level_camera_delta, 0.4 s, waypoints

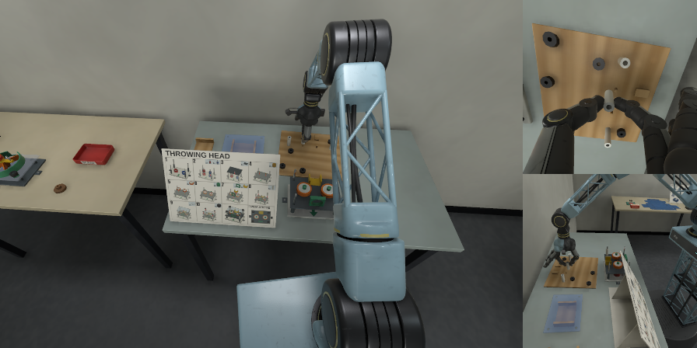R 203 799 858, -1 100 1, 3 -1 100, 13, tips 0 -21 175, 30 118 163, 0 15 177, -30 118 163. Base. Camera 1714, 0 79 62, 100 0 0

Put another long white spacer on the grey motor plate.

R476458411500506499487t500506498i500487509m500491496r500487509
